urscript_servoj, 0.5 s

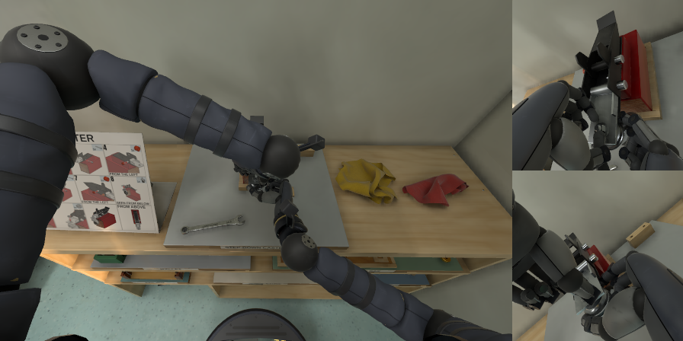R joints 10 26 -56 126 -39 -59 142, 475 -4 145, 61 75 -25, 77 -63 -1, 23, tips 15 20 124, 15 72 126, 6 45 63, -10 43 56, -22 42 51. L joints 107 6 -114 111 68 -89 133, 475 -1 165, 4 2 -100, -89 -44 -4, 6, tips 18 -32 106, 18 -62 108, 7 -44 74, -10 -40 66, -22 -39 59. Torso joints 739. Base. Head 0 50. Camera 128 -1 606, 64 0 -77, 0 -100 0
servoj([0.1824, 0.4537, -0.9768, 2.1934, -0.6862, -1.0343, 2.4801]) # right
rq_move(193) # right
set_thumb([0.015, 0.020, 0.124]) # right
set_index([0.015, 0.072, 0.126]) # right
set_middle([0.006, 0.045, 0.063]) # right
set_ring([-0.010, 0.043, 0.056]) # right
set_little([-0.022, 0.042, 0.051]) # right
servoj([1.8682, 0.1109, -1.9884, 1.9290, 1.1824, -1.5579, 2.3136]) # left
rq_move(240) # left
set_thumb([0.018, -0.032, 0.106]) # left
set_index([0.018, -0.062, 0.108]) # left
set_middle([0.007, -0.044, 0.074]) # left
set_ring([-0.010, -0.040, 0.066]) # left
set_little([-0.022, -0.039, 0.059]) # left
set_torso([0.739])
set_base([0.000, 0.000, 0.0000])
set_head([-0.0006, 0.8721])

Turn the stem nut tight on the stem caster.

servoj([0.1822, 0.4541, -0.9767, 2.1955, -0.6852, -1.0353, 2.4796]) # right
rq_move(233) # right
set_thumb([0.018, 0.037, 0.120]) # right
set_index([0.018, 0.053, 0.121]) # right
servoj([1.8565, 0.1084, -1.9981, 1.9286, 1.1675, -1.5530, 2.3181]) # left
rq_move(239) # left
set_ring([-0.010, -0.040, 0.065]) # left
set_base([0.000, 0.000, 0.0003])
set_head([-0.0028, 0.8721])
